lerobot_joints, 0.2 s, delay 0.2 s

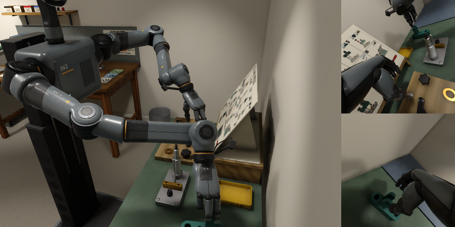R joints 67 20 -59 40 31 -87 102, 750 -231 139, 0 -1 -100, 37 -93 0, 52, tips 17 13 124, 27 81 125, 6 82 124, -13 40 66. L joints 66 77 -83 122 52 -40 48, 566 157 177, 1 1 -100, -87 49 0, 47, tips 16 -15 124, 26 -79 125, 6 -79 124, -13 -40 67. Torso joints 707. Base. Camera 866 -736 742, -36 80 -48, 92 39 -4
{"right_j1.pos": 66.8, "right_j2.pos": 20.1, "right_j3.pos": -59.3, "right_j4.pos": 39.7, "right_j5.pos": 31.2, "right_j6.pos": -87.3, "right_j7.pos": 101.9, "right_grip.pos": 54, "right_thumb_x.pos": 17.1, "right_thumb_y.pos": 12.6, "right_thumb_z.pos": 123.5, "right_index_x.pos": 26.6, "right_index_y.pos": 80.7, "right_index_z.pos": 124.7, "right_middle_x.pos": 5.6, "right_middle_y.pos": 81.5, "right_middle_z.pos": 124.1, "right_ring_x.pos": -13.1, "right_ring_y.pos": 40.3, "right_ring_z.pos": 66.4, "left_j1.pos": 66.1, "left_j2.pos": 77.3, "left_j3.pos": -83.4, "left_j4.pos": 121.8, "left_j5.pos": 51.8, "left_j6.pos": -39.8, "left_j7.pos": 48.0, "left_grip.pos": 49, "left_thumb_x.pos": 16.4, "left_thumb_y.pos": -14.8, "left_thumb_z.pos": 123.7, "left_index_x.pos": 26.4, "left_index_y.pos": -78.7, "left_index_z.pos": 124.6, "left_middle_x.pos": 5.6, "left_middle_y.pos": -78.6, "left_middle_z.pos": 124.3, "left_ring_x.pos": -13.1, "left_ring_y.pos": -40.5, "left_ring_z.pos": 66.5, "t1.pos": 707.1, "forward.pos": 0.0, "left.pos": 0.0, "turn_left.pos": 0.0}

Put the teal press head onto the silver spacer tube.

{"right_j1.pos": 67.3, "right_j2.pos": 17.7, "right_j3.pos": -60.3, "right_j4.pos": 34.7, "right_j5.pos": 31.6, "right_j6.pos": -84.7, "right_j7.pos": 101.9, "right_grip.pos": 54, "right_thumb_x.pos": 17.2, "right_thumb_y.pos": 12.4, "right_thumb_z.pos": 123.5, "right_index_x.pos": 26.8, "right_index_y.pos": 80.7, "right_index_z.pos": 124.7, "right_middle_x.pos": 5.6, "right_middle_y.pos": 81.6, "right_middle_z.pos": 124.1, "right_ring_x.pos": -13.1, "right_ring_y.pos": 40.3, "right_ring_z.pos": 66.4, "left_j1.pos": 66.1, "left_j2.pos": 77.3, "left_j3.pos": -83.4, "left_j4.pos": 121.8, "left_j5.pos": 51.8, "left_j6.pos": -39.8, "left_j7.pos": 47.9, "left_grip.pos": 49, "left_thumb_x.pos": 16.5, "left_thumb_y.pos": -14.6, "left_thumb_z.pos": 123.7, "left_index_x.pos": 26.4, "left_index_y.pos": -78.9, "left_index_z.pos": 124.6, "left_middle_x.pos": 5.6, "left_middle_y.pos": -78.5, "left_middle_z.pos": 124.2, "left_ring_x.pos": -13.3, "left_ring_y.pos": -40.5, "left_ring_z.pos": 66.6, "t1.pos": 707.0, "forward.pos": 0.0, "left.pos": 0.0, "turn_left.pos": 0.0}
